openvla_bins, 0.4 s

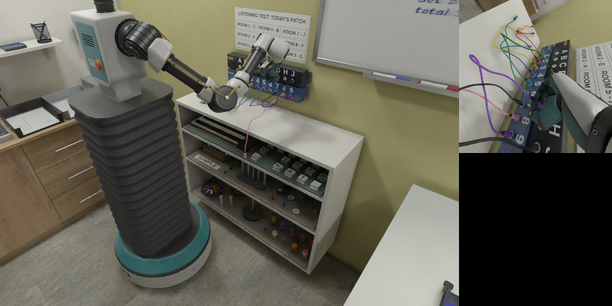R 205 -338 1347, 42 53 73, -65 -38 66, 1, tips 19 35 107, 19 56 108, 7 46 62, -10 43 56, -22 42 51. Base. Camera 1549, -3 -81 -58

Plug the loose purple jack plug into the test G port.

124 129 116 127 124 129 1 128 128 128 128 128 128 128 128 128 128 128 128 128 128 128 128 128 128
